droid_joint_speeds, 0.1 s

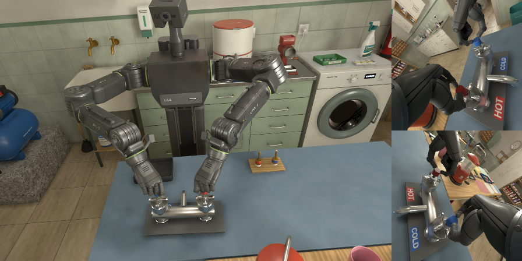R joints 97 33 -99 84 87 -49 15, 621 -75 148, 0 0 -100, 77 63 0, 7, tips 14 24 91, 15 51 92, 5 38 53, -8 36 47, -18 35 43. L joints 112 27 -124 83 108 -34 8, 623 77 149, 0 0 -100, -76 66 0, 7, tips 15 -24 91, 15 -51 93, 5 -38 53, -9 -36 47, -18 -35 43. Torso joints 680. Base. Camera 1136 67 735, -82 -1 -57, 3 100 -6

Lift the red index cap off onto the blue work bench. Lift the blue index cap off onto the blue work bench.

[0.05, -0.01, 0.03, -0.02, 0.05, -0.06, -0.03, 1.00, 0.000, 0.000, 0.000, 0.000, 0.000, 0.000, 0.000, 0.000, 0.000, 0.000, 0.000, 0.000, 0.000, 0.000, 0.000, 0.05, 0.03, 0.03, 0.01, 0.04, -0.06, -0.02, 1.00, 0.000, 0.000, 0.000, 0.000, 0.000, 0.000, 0.000, 0.000, 0.000, 0.000, 0.000, 0.000, 0.000, 0.000, 0.000, 0.000, 0.000, 0.000, 0.00]
